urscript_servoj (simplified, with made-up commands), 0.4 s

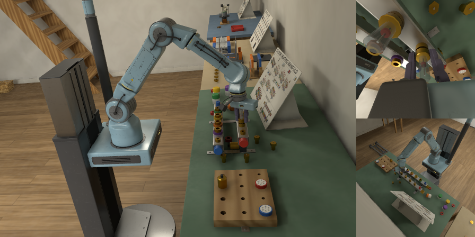R joints 8 32 -3 96 -13 60 -89, 579 -89 957, 0 1 -100, 87 -49 0, 26. Torso joints 488. Base. Camera 538 -1337 1591, -15 89 -44, 99 11 -11
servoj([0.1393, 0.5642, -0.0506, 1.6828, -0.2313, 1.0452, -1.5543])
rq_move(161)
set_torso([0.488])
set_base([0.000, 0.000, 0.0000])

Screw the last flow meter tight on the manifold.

servoj([-0.0321, 0.5962, -0.2789, 1.6521, -0.0923, 1.0812, -0.7804])
rq_move(253)
set_base([0.000, 0.000, -0.0001])
